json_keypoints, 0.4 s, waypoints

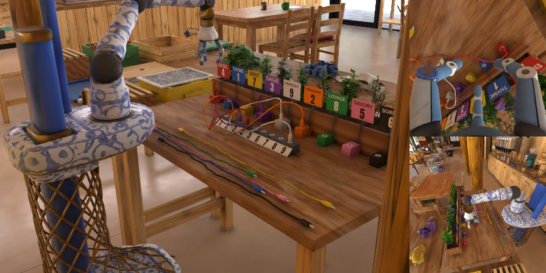R 602 162 1051, 0 1 -100, 97 22 1, 66, tips 0 -41 147, 36 20 147, -35 21 147. Base. Camera -532 -1471 1505, 52 77 -38, 82 -57 -4
{"arm": {"points": [601.7, 160.7, 1171.5, 560.5, 152.9, 1051.1, 644.0, 172.1, 1051.8], "thumb": [0.0, -40.8, 146.8], "index": [35.5, 20.4, 146.5], "middle": [-35.1, 20.6, 146.5]}, "base": [0.0, 0.0, 0.000]}

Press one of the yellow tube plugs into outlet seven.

{"arm": {"points": [558.0, 13.4, 1150.4, 520.7, -8.9, 1030.7, 593.4, 36.3, 1030.2], "thumb": [0.0, -40.7, 146.8], "index": [36.1, 20.6, 146.9], "middle": [-35.5, 20.5, 146.5]}, "base": [-0.1, 0.0, 0.000]}
